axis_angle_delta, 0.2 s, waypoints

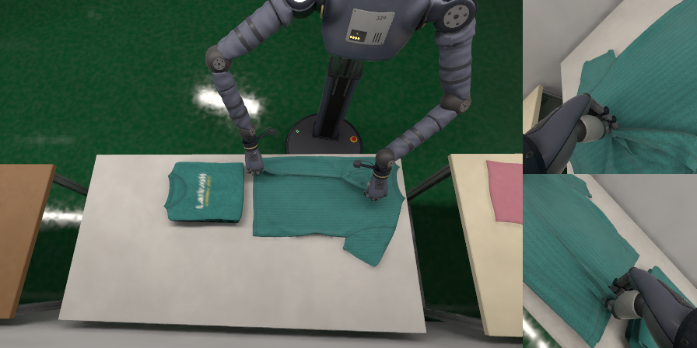R 447 -326 831, 0 0 -100, 91 40 0, 0, tips 17 46 123, 21 59 127, 4 51 124, -13 53 123, -30 55 110. L 478 173 835, -14 -2 -99, -98 -14 14, 0, tips 15 -60 119, 24 -47 124, 3 -49 124, -13 -53 123, -29 -55 110. Base. Camera 909 -145 2107, -32 -12 -94, -19 98 -6

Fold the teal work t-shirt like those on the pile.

right position: 0.0 0.0 0.1; gripper: 3.8; thumb: -0.2 -2.6 0.1; index: 0.0 1.4 -0.2; middle: 0.0 2.1 0.0; ring: 0.0 1.9 -0.1; little: 0.2 2.0 -0.1
left position: 0.0 0.0 0.0; gripper: 4.7; thumb: 0.2 5.3 0.4; index: -0.4 -3.1 0.1; middle: 0.1 -2.1 0.1; ring: 0.1 -1.9 -0.1; little: 0.2 -1.9 -0.1
